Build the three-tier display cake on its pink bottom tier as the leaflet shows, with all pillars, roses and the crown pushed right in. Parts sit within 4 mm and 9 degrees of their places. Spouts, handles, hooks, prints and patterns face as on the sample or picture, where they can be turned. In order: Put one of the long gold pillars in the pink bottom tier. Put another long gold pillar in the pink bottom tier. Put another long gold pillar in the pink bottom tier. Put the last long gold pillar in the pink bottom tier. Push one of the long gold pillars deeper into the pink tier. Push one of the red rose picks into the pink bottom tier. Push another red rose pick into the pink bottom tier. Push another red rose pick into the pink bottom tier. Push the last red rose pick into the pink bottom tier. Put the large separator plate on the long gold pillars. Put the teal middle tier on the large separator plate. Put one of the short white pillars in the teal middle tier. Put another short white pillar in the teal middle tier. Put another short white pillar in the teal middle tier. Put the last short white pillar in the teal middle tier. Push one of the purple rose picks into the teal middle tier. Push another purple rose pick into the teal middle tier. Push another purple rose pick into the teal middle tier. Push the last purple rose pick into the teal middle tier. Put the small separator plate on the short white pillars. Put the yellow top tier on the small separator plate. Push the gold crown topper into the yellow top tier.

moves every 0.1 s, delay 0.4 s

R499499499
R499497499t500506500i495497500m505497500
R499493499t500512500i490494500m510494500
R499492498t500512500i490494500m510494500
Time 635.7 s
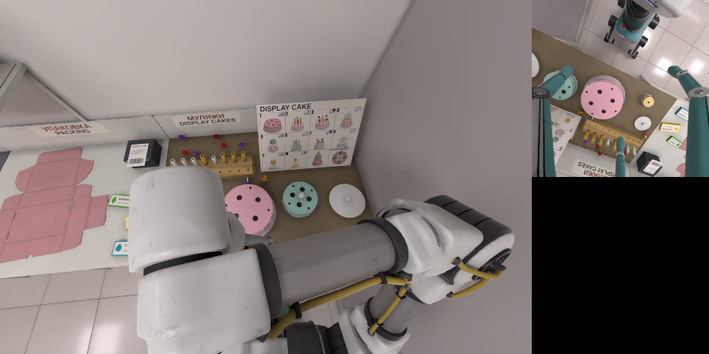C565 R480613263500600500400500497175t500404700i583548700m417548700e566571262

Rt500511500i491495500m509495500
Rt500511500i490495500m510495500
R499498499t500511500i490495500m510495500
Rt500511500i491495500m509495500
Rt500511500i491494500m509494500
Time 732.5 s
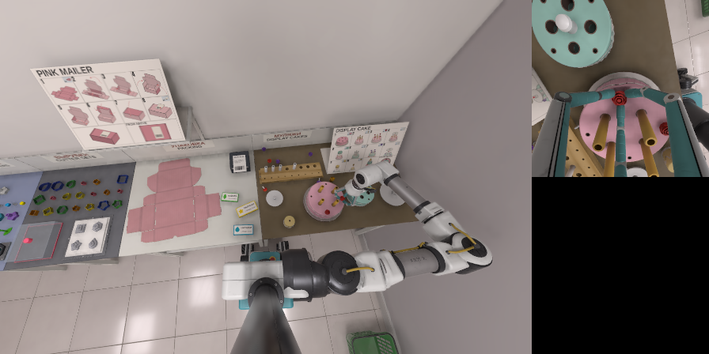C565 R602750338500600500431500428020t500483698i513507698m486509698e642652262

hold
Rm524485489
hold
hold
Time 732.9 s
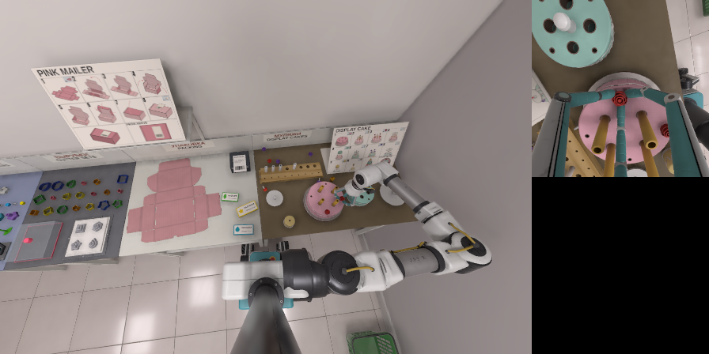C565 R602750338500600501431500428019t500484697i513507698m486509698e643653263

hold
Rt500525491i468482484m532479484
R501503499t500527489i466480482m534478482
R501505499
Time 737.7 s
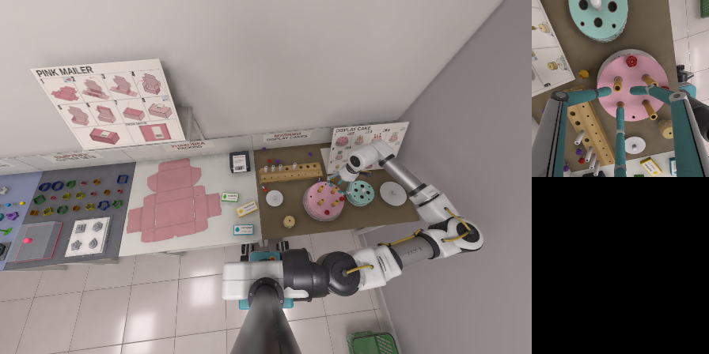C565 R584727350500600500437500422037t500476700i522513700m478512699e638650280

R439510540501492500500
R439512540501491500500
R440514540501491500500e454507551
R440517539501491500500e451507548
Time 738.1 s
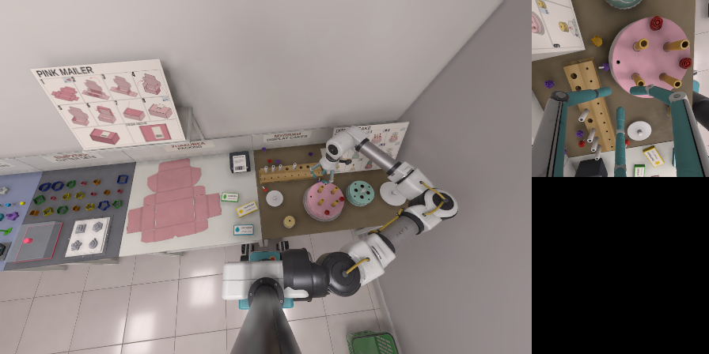C565 R565729363500600499444499417037t500476700i522513700m478512699e627650302

R441519539501491500500e449508544
R441520538501492500500
R442522538501492500500
R443524538501492500500
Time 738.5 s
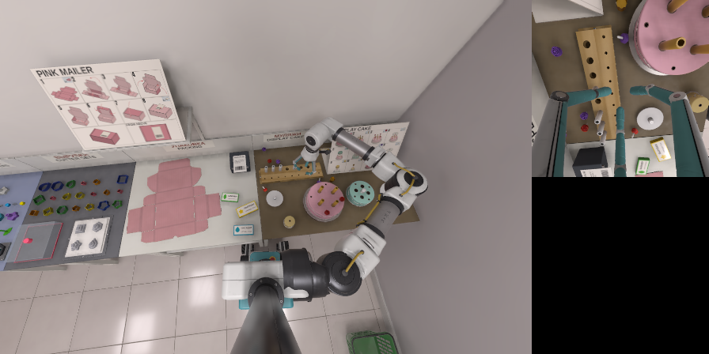C565 R545733377500600499453500412037t500476700i522513700m478512699e612652319

R444527537501493500500
R445530536501493500500
R448533533501494501500
R453536530501494501500
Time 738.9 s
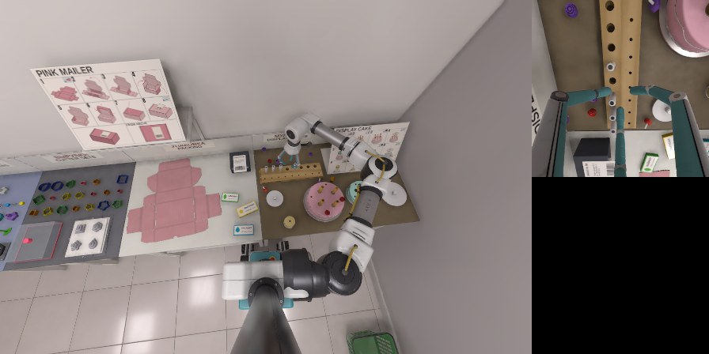C565 R527741389500600499461499408037t500476700i522513700m478512699e593655333

R465534522
R477529514502497500500
R489519507
hold
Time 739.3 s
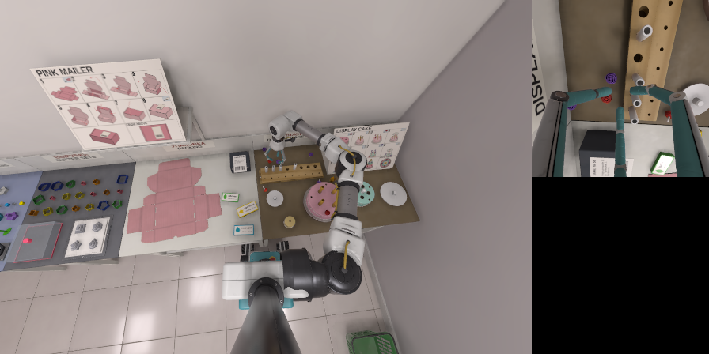C565 R510752401500600499468499405037t500476700i522513700m478512699e573662340

hold
hold
R499499498500500500500
hold
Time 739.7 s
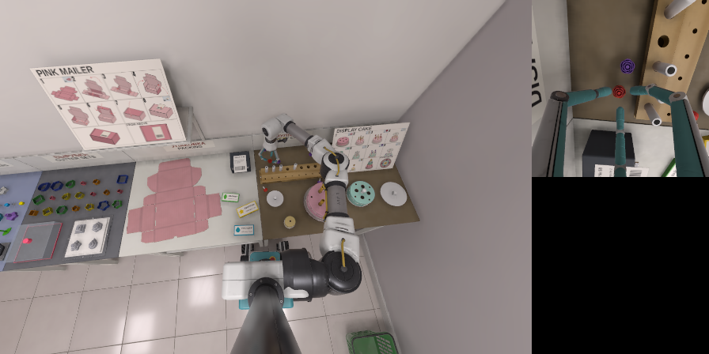C565 R505760405500600500471500404037t500476700i522513700m478512699e565667341

R499501499
R499507499
R499513499
R499517499
R499516499
R499511499
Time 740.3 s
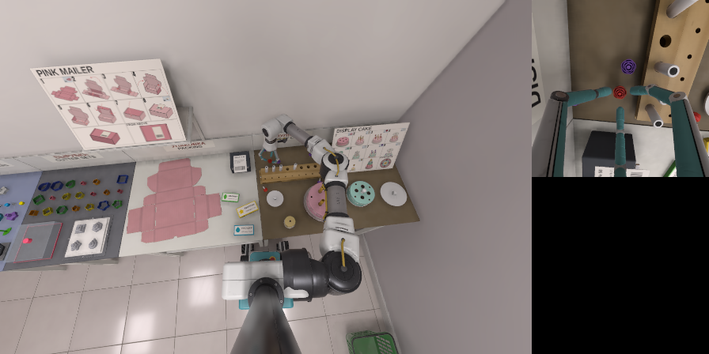C565 R505760405500600500471500404037t500476700i522513700m478512699e565667341

hold
hold
Rt500505500i496497500m504498500
hold
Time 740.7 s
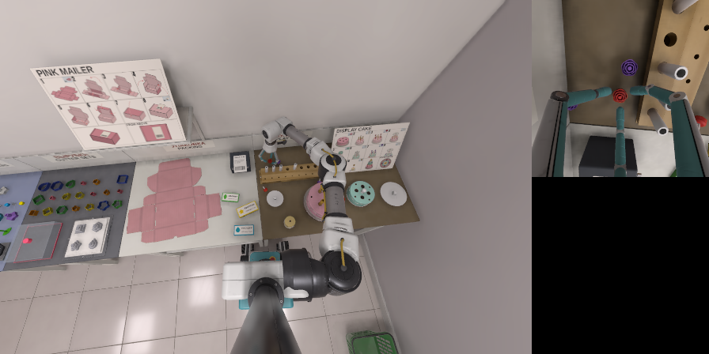C565 R505766405500600500471500404037t500476700i522513700m478512699e563670341

Rt500505500i495497500m504498500
Rt500505500i495498500m504498500
Rt500501500i499499500m501500500
Rt500506498i492496498m508496498
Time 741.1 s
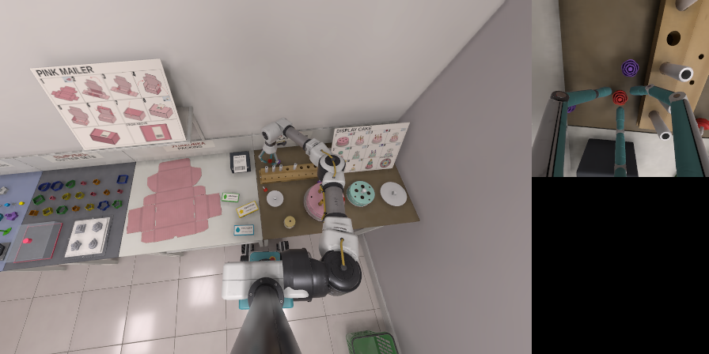C565 R505767405500600500471500404032t500478700i520512700m480511699e563671341

Rt500512495i485491494m515491494
Rt500517494i479488491m521488492
R499496499
R499488499
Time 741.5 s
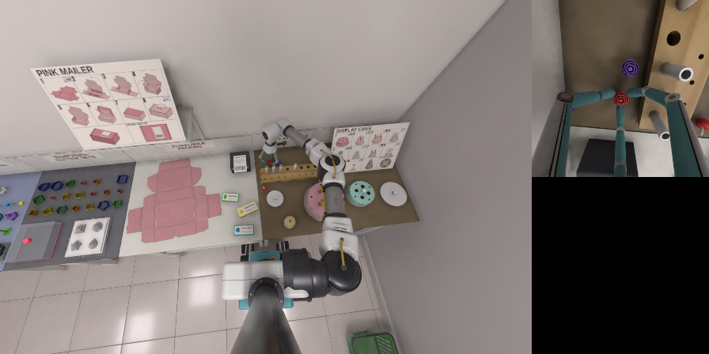C565 R505767405500600500471500404024t500482700i516509700m484510699e563671341

R502478497500502500500t500514495
R508465493500504500500
R518458488500507500500
R530454481500509500500
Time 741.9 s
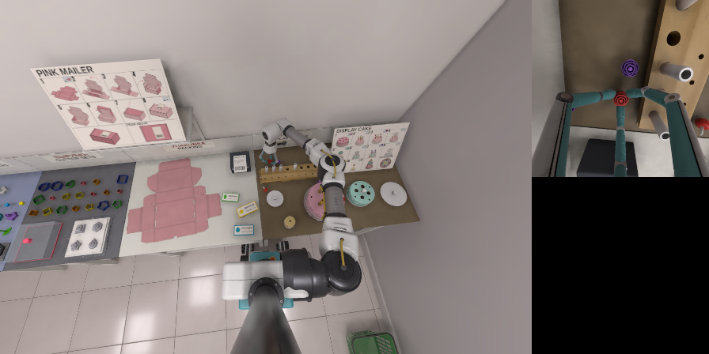C565 R505766405500600500471500404020t500485698i514509699m486509699e563670341

R542457475499512500500
R549462470499513500500
R554467467499515500500
R556472465499515500500
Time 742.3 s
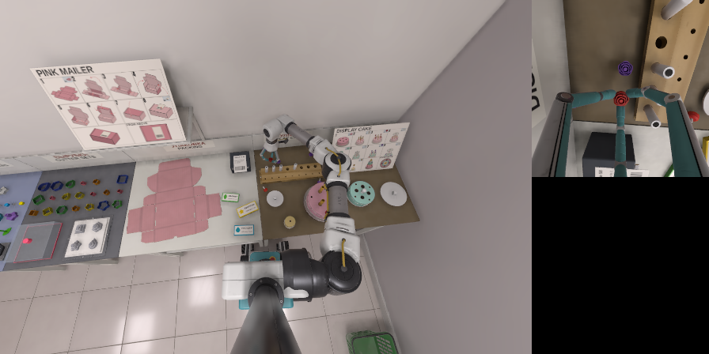C565 R508756403500600500466500406020t500485698i514509699m486509699e573664340

R557476465499516500500e559485468
R558480464499516500500
R558483464499517500500
R559486463499517499500
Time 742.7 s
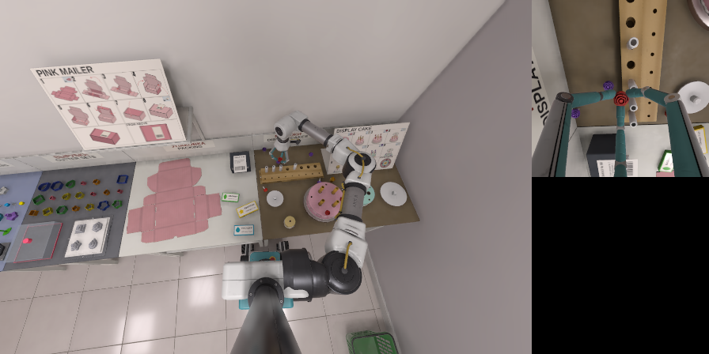C565 R524744394500600500452500412020t500485698i514509699m486509699e593657333

R559488463499517499500
R559491463500516499500
R559493464500516500500
R560497464500515500500
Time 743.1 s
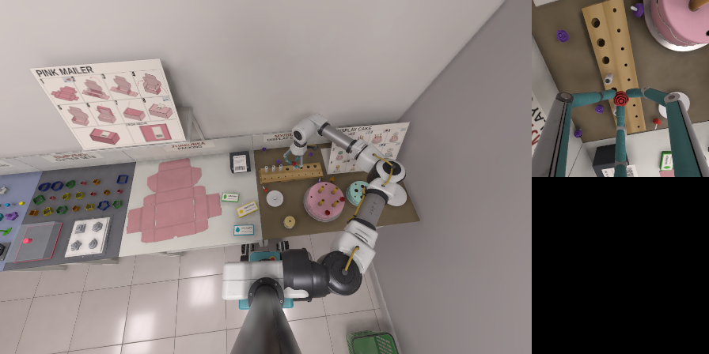C565 R543737383499600500437500422020t500485698i514509699m486509699e611653321

R559502464499514500500
R555508466499512500500
R546514471499509500500
R531518480499506500500
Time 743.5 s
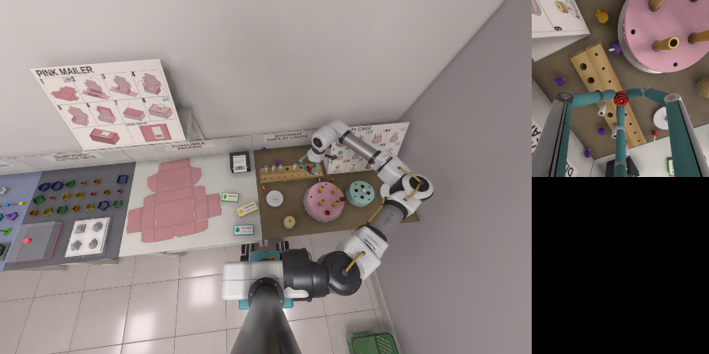C565 R563735371500600501424500435020t500485698i514509699m486509699e626652304

R517517489499504499500
R506511495
R501505498500501499500
hold
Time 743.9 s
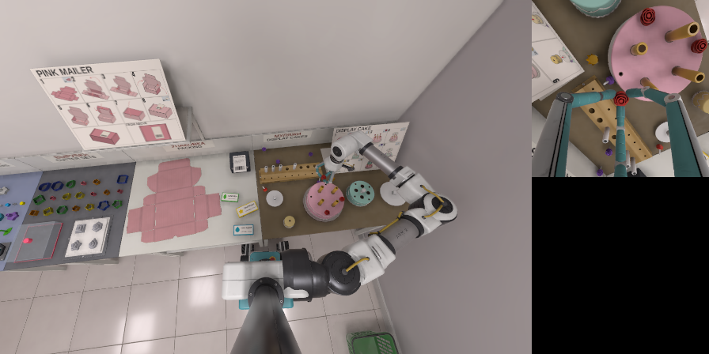C565 R581739361499600500415499447020t500485698i514509699m486509699e634653290

Rt500513496m520488491
hold
Rt500515496i479487491m522488491
R499500499500500502500t500519494i474484488m526485488
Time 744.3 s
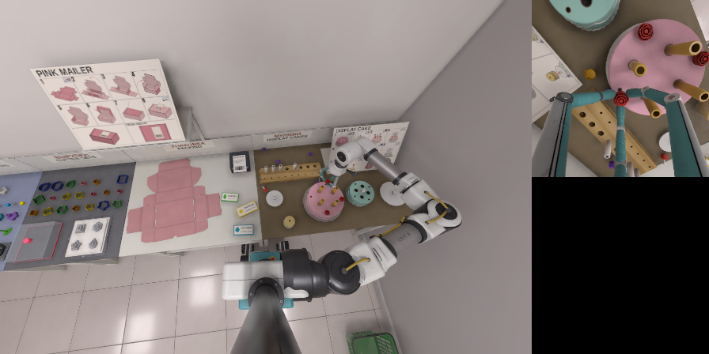C565 R583742360500600500414500448020t500485698i514509699m486509699e634654289

R500503500499500503500t500519493e501499498
R501505500499500505500t500518494i474486489m525486489
R502506501499500505500t500517494i476486489m524486489
R501506500
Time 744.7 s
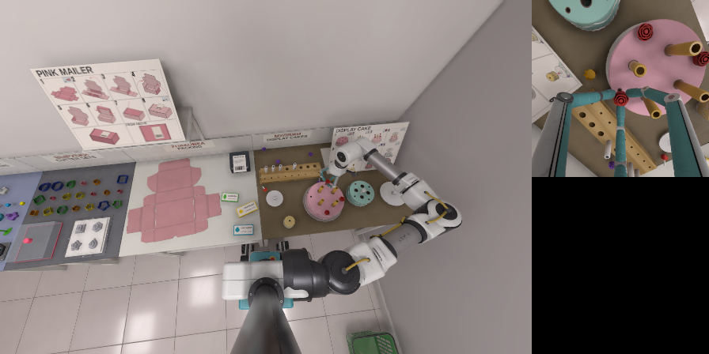C565 R583742360500600500414500448019t500485699i515508699m486509699e634654289

R500506499t500516495i477487490m523486490
R499506499500500501500
R499506500
R499507499
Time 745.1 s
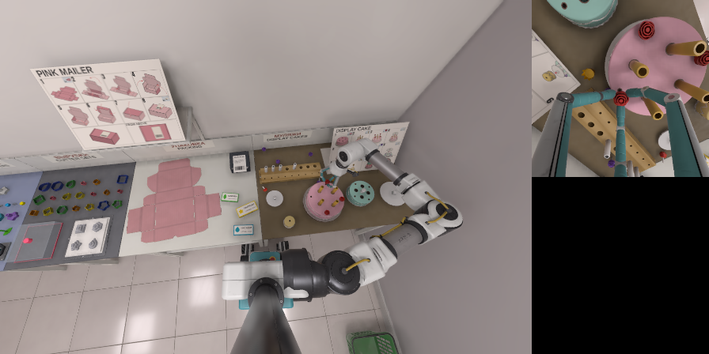C565 R583744360495600498415495448019t500485698i515508699m486509698e635654288

R499507499m522487490
R498507498t500516495m522487491
R498507498
R498508498
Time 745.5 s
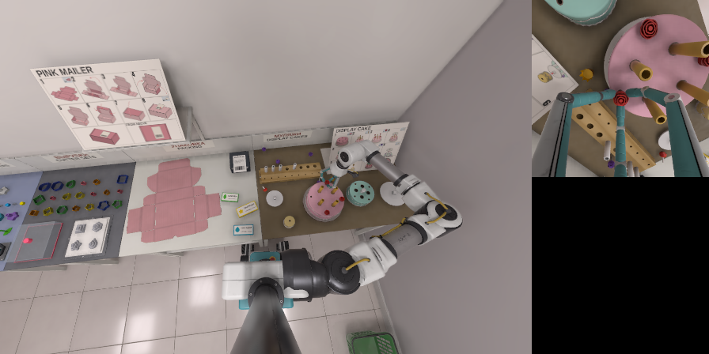C565 R583746360493600498415493448019t500485699i515508699m486509698e635655288

R498508498
R498509498
R498509498
R498509498
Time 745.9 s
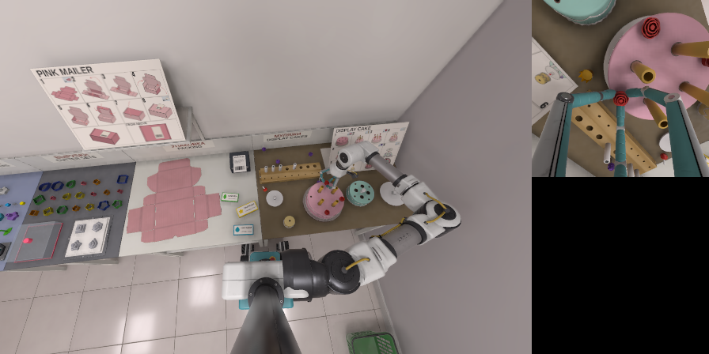C565 R583748360493600498415494448019t500485699i514508699m486508698e635655288

R498509498
R498511498i476487490m523487490
R499499499t500519493i476486489m524486489
hold
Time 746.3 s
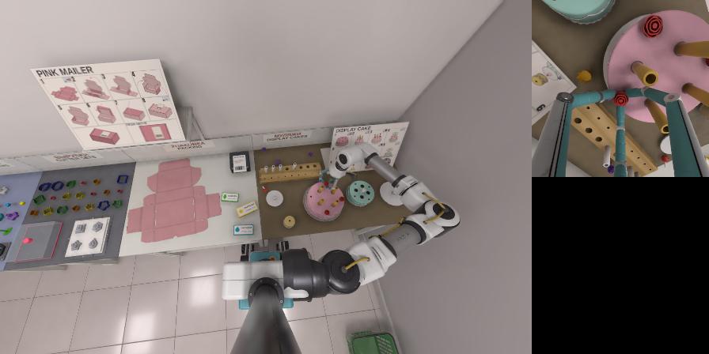C565 R583750360493600499415494448019t500485698i514508699m486509698e634656289

hold
hold
hold
hold
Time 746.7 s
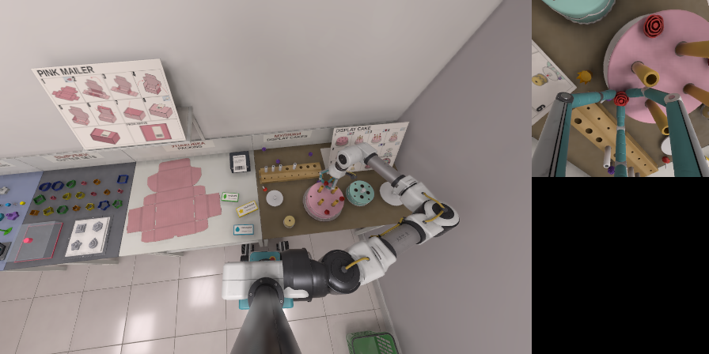C565 R584751361494600499415494448019t500485698i514508699m486509698e634656289

R498500498t500526489i465480482m533479483
R498502498t500528488i463479480m536478481
R498504498
R498507498i463478481
R498509498
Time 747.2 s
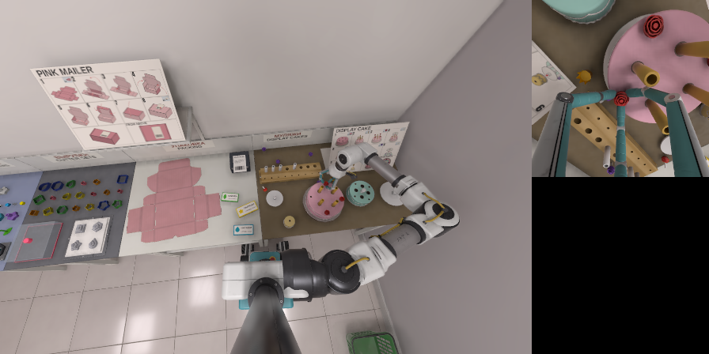C565 R583751360493600498415493448019t500486698i514508699m486509698e634656288

R499510498
R499510498
R499499500500500500500
R499499499
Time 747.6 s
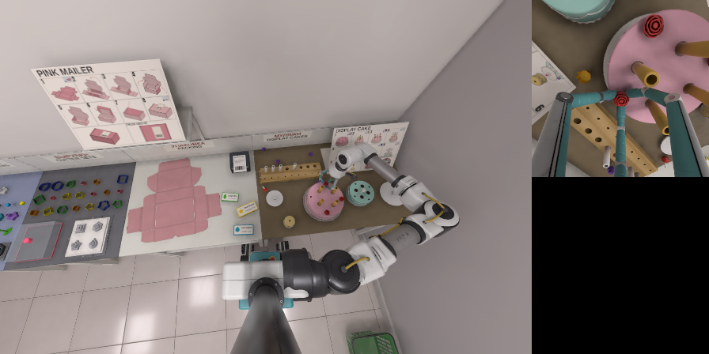C565 R583751361493600499415494448018t500486697i514508698m486509698e635656289

hold
hold
hold
R499500499
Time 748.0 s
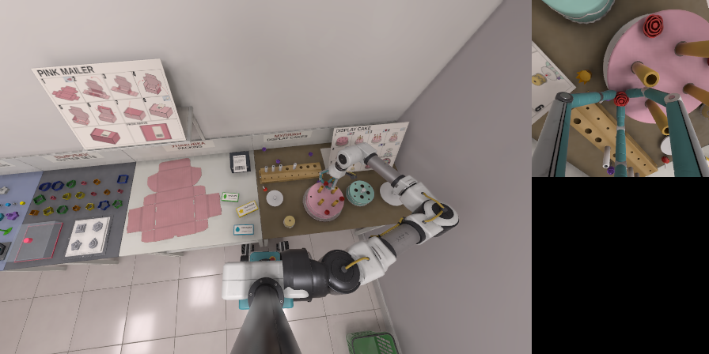C565 R583751360494600498415494448018t500486697i514508698m486509698e635656289

Rt500529488i462478480m538477480
R499501498t500531487i459476478m540476478
R499504498i459476477
R499506498t500532486m541476477
R499509499
R500511499
R500513499
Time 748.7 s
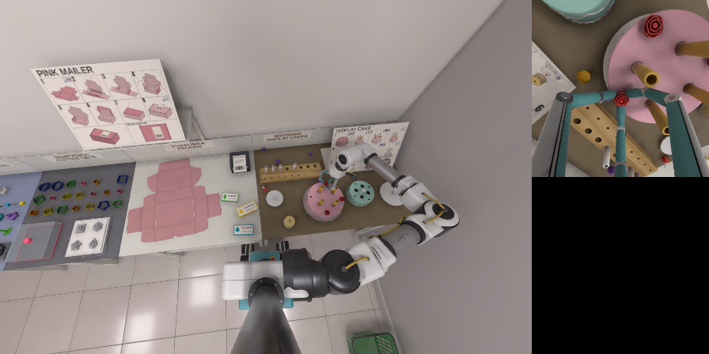C565 R583751360493600499415494448018t500486697i514508698m486509698e635656288

R500514498
hold
R500500500
hold
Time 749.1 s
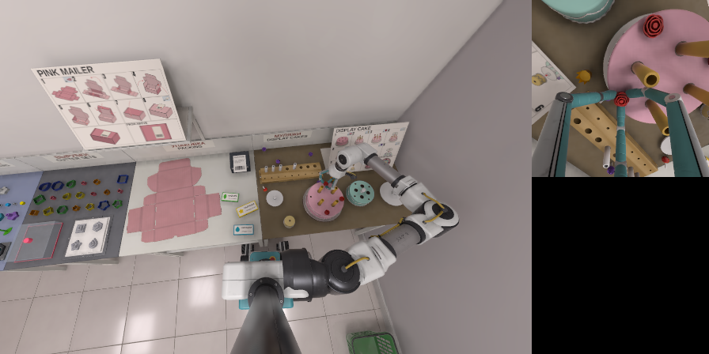C565 R584751361494600499415494448018t500487697i514509698m486509698e635657290

R499500500
R499500499
hold
hold
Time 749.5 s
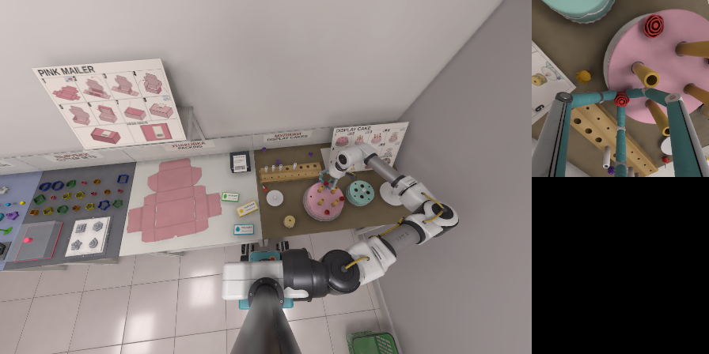C565 R584751361494600499415494448018t500487697i514509698m486509698e635657290

R499499498
R499498498t500524491i468481485m531481485
R499497498t500508497i489493496m511493496
Rt500499500i501500500m500501500
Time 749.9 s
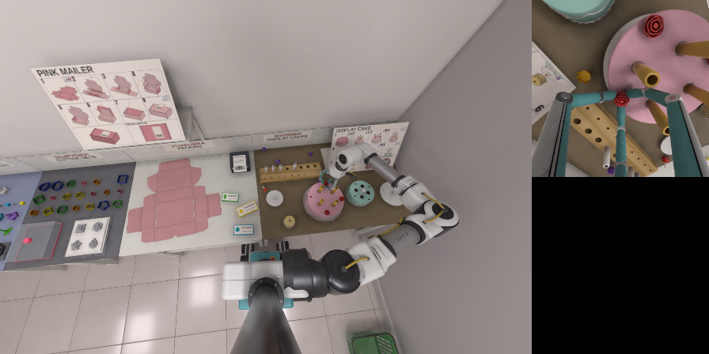C565 R583751360493600498415493448018t500487697i514509698m486510698e635657289

R499497499t500499500i501501500m499501500
Rt500499500i501501500m499501500
Rt500499500i501501500m499501500
Rt500495500i504502500m496502500
Rt500493501i505502500m495502500
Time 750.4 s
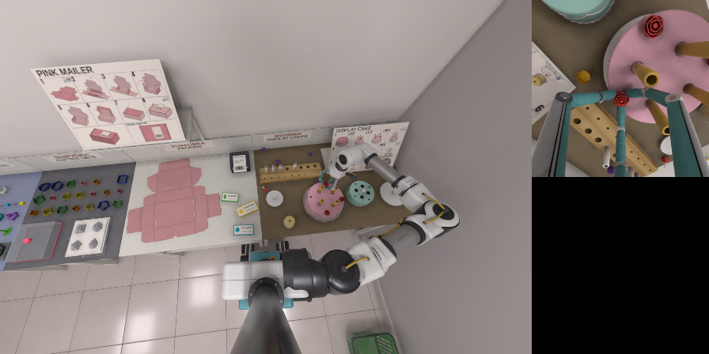C565 R583751360493600498415494448022t500485697i515510698m485510699e635656288

Rt500493502
Ri503501501
Rt500497501m499500501
hold
R499499499t500497500m499500500
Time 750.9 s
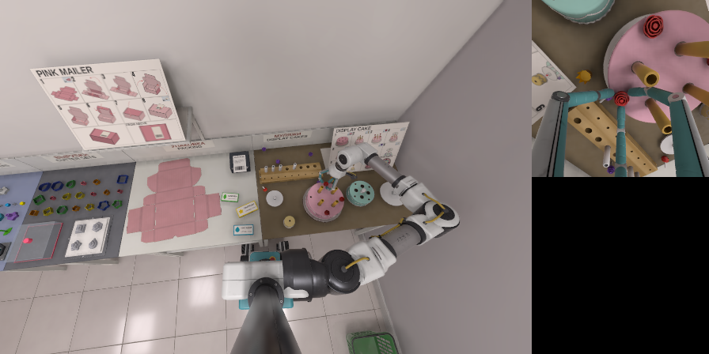C565 R583750360493600499415494448034t500478698i520512699m480513699e635656288

hold
hold
Rt500501500
hold
R499494499t500499500i501500500m499501500
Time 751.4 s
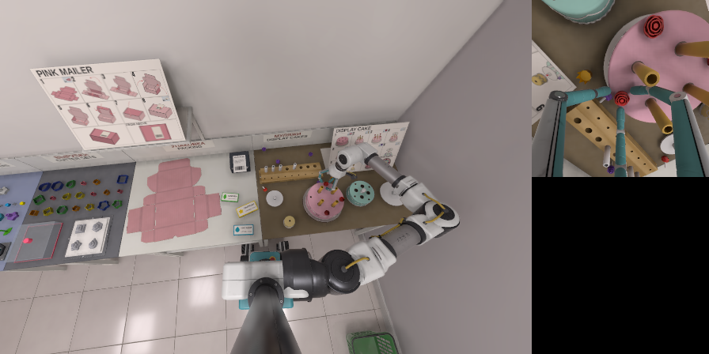C565 R583750360493600499415494448040t500473699i522513700m478513699e635656288

R499487499
R497474499
R494461498500501500500m499500500
R486454498500501499500
R476454498500502499500
R462462497499502499500
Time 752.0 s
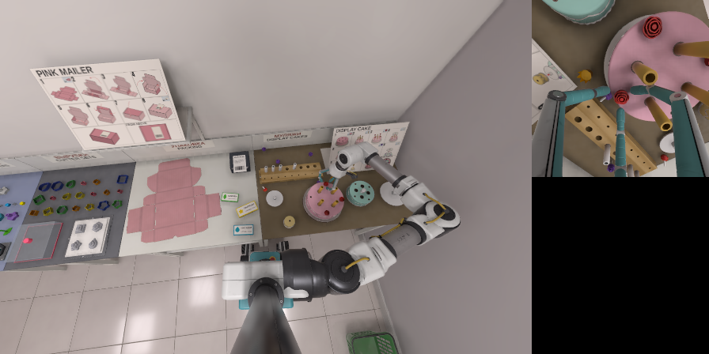C565 R583747360493600499415494448041t500473699i523513700m477514699e635656287

R449472497500503499500
R438484496500503499500e482495534
R431495495500503498500
R429504495500504498500
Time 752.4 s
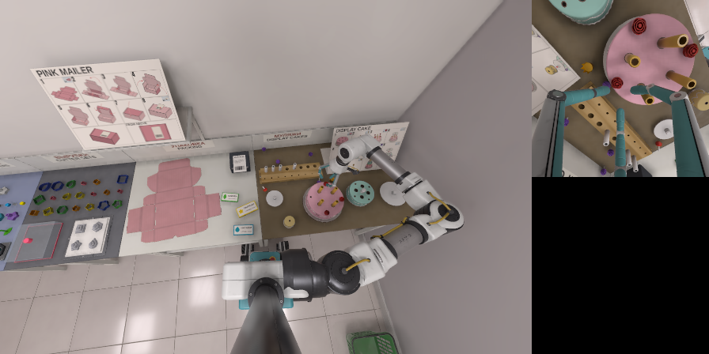C565 R577733360494600499414494450042t500472699i523513700m476514699e634653290

R429512494500504498500
R429517494500504499500
R430521494500504499500e461510544
R432525495500504499500e457511543
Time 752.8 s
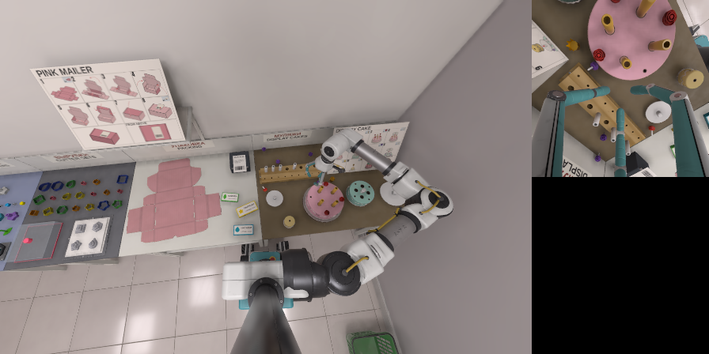C565 R556730358496600499412496453042t500472699i523513700m476514699e627651302

R433528495500504499500
R435531495501504499500
R436533495501504499500
R440536495
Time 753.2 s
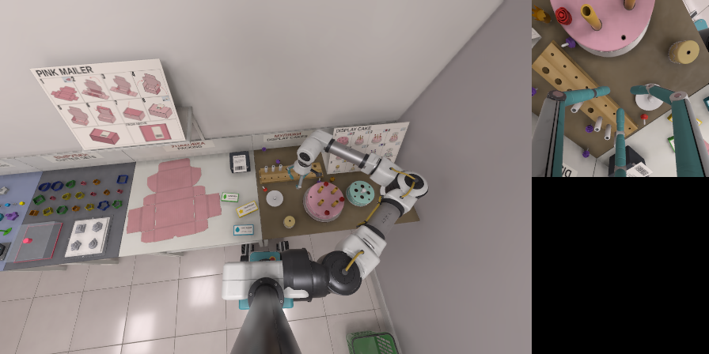C565 R534737357498600499410498457042t500472699i523513700m476514699e614654318

R445538495501503499500
R456536496
R470531497
R483522498
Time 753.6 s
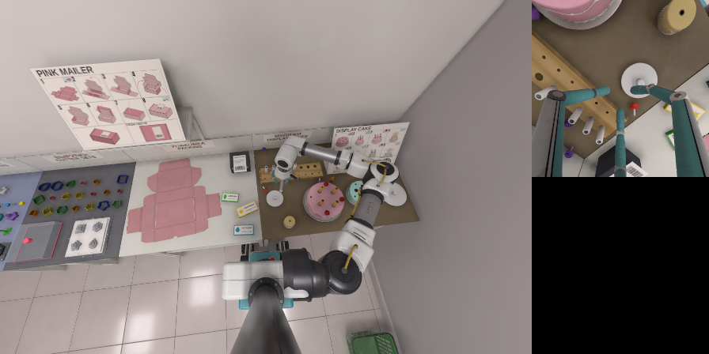C565 R514748356500600499408499461042t500472699i523513700m476514699e598661330

R492512498
hold
hold
hold
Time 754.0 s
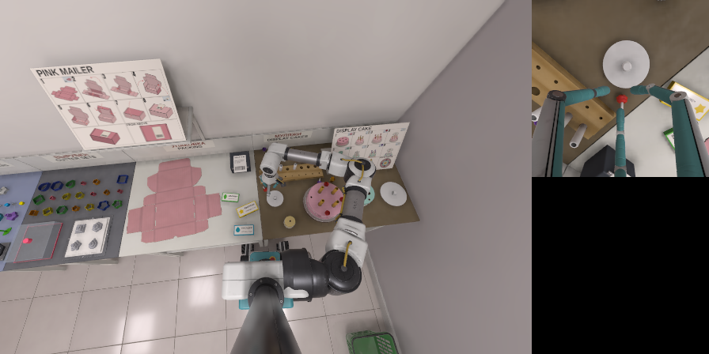C565 R503759355500600500407500463042t500472699i523513700m476514699e587667335

hold
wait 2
R500500499
hold
hold
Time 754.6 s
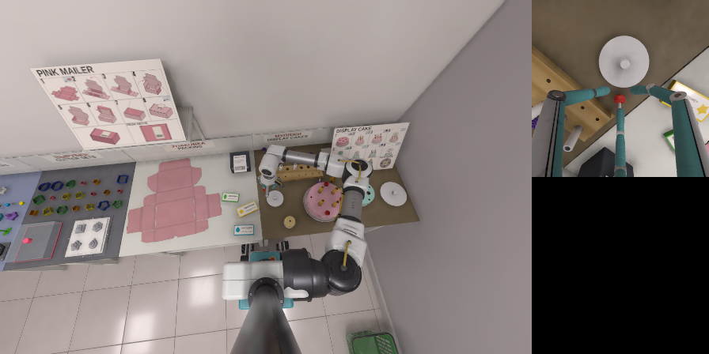C565 R502760355500600500407500463042t500472699i523513700m476514699e586668335

R499503499500501500500
R499508500
R499512500e498504500
R499513500
R497510500
R495507502
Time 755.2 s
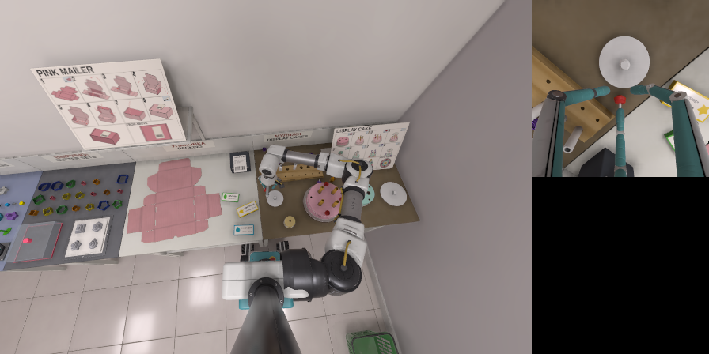C565 R502761355500600500407500463042t500472699i523513700m476514699e586669335

R492505504
R489504507
R486506509
R486508509
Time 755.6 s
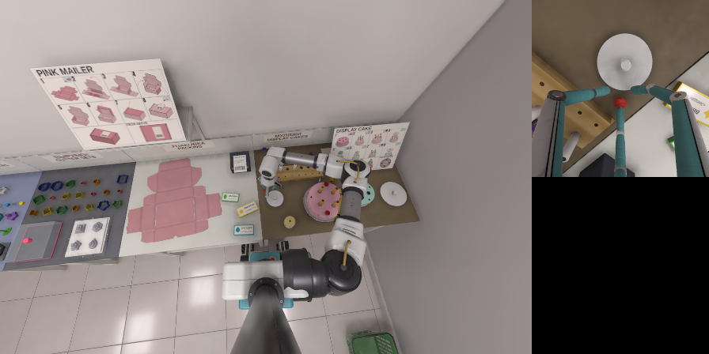C565 R502765355500600500407500464042t500472699i523513700m476514699e585670335

R487510508
R490509507
R493500504
R496489502t500502500i498499500m502499500
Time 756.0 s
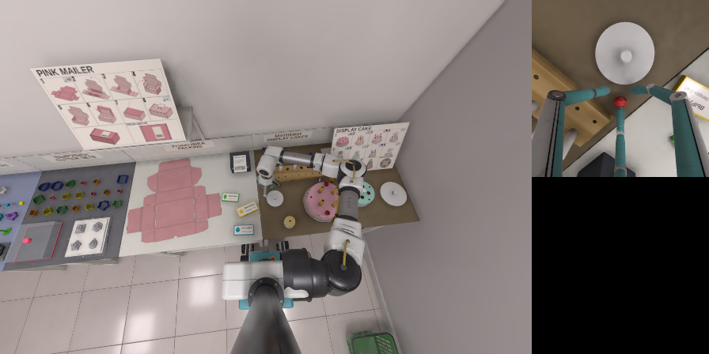C565 R498767358500600500407500464042t500472699i523513700m476514699e581672336

R498478500t500503500i494497499m505497499
R499473499501499500500t500511497i485491495m515492496
R500477497503493499500t500500501i499499500m501500500
R501485496507487498500t500499501i504503501
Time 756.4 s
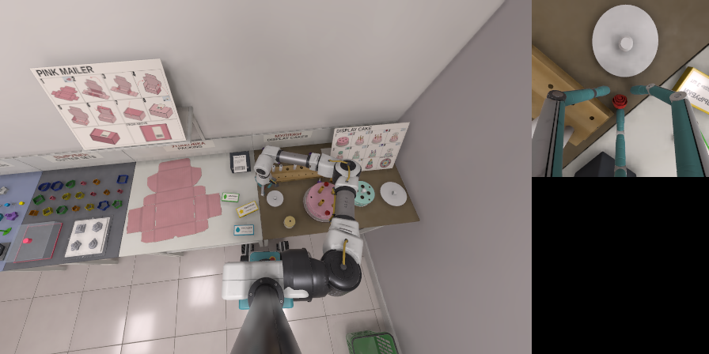C565 R496769360500600500407500464041t500473699i523513700m476514699e578673337

R501494495510482498500i508505503m493504503
R501498495511480498500
R501500495511479498500
R502500495511479498500
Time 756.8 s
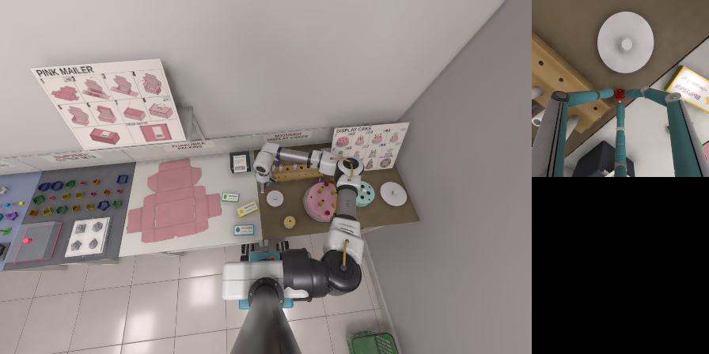C565 R496761360500600503409502458031t500476699i518510699m482511698e580668337

R502501495510480498500e509493498
R502501495510480499500e508492498
R501501496510480498500
R501501496511480498500
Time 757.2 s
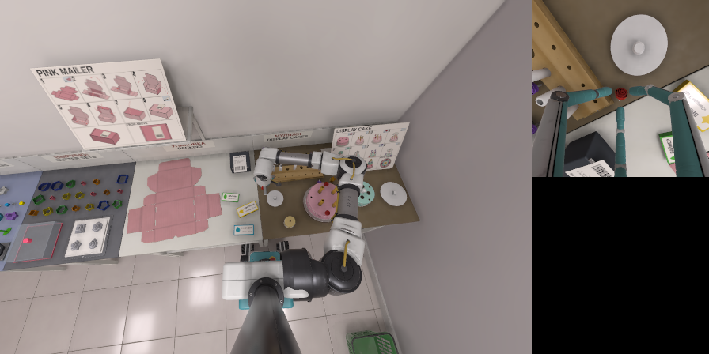C565 R497761359500599517423511437035t500476699i521512700m479513700e581666337

R501501495511480498500
R502501495511480499500
R502501496511480499500
R502501496511480498500
